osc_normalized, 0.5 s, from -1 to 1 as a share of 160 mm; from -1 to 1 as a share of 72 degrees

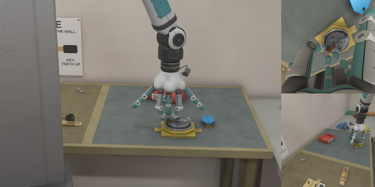R 225 -481 57, 0 1 -100, -97 25 0, 27, tips 0 -22 146, 110 -36 131, 12 17 146, -13 18 147, -111 -36 131. Camera -1098 -96 647, 91 -20 -35, -21 -98 1

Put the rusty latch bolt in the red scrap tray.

[0.001, -0.001, -0.055, -0.005, 0.000, -0.004, 0.68, 0.000, 0.016, 0.005, 0.000, 0.000, 0.000, -0.009, -0.006, 0.000, 0.000, 0.000, 0.000, 0.000, 0.000, 0.000]
